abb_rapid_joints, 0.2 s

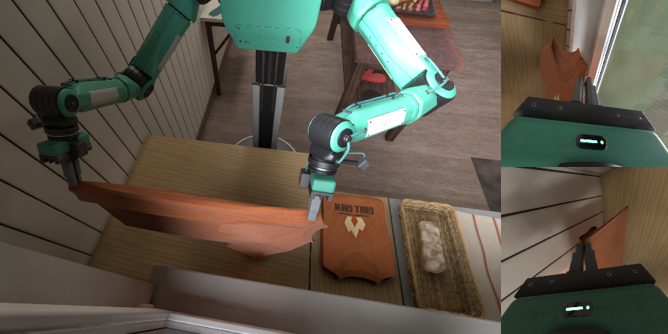R joints 44 32 -7 86 32 -91 93, 755 -443 1293, 58 0 -81, -81 -1 -58, 5. L joints 72 36 -68 93 48 -80 -37, 753 187 1292, 58 0 -81, 81 1 58, 4. Torso joints 930. Base. Camera 980 77 1871, -50 -9 -86, -16 99 -1
T_ROB_R: MoveAbsJ [43.9,31.6,-7.1,85.9,32.4,-91.0,93.4], vmax, fine, tool0;
T_ROB_R: g_MoveTo 5.5;
T_ROB_L: MoveAbsJ [72.2,35.6,-68.1,93.0,47.7,-79.5,-36.9], vmax, fine, tool0;
T_ROB_L: g_MoveTo 4.2;
Set_torso [930.3];
Set_base [0.0,0.0,0.0];

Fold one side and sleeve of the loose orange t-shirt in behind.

T_ROB_R: MoveAbsJ [39.5,33.0,-6.1,90.2,33.5,-90.3,94.9], vmax, fine, tool0;
T_ROB_R: g_MoveTo 3.7;
T_ROB_L: MoveAbsJ [70.8,37.6,-69.7,97.3,46.1,-79.1,-33.8], vmax, fine, tool0;
T_ROB_L: g_MoveTo 3.3;
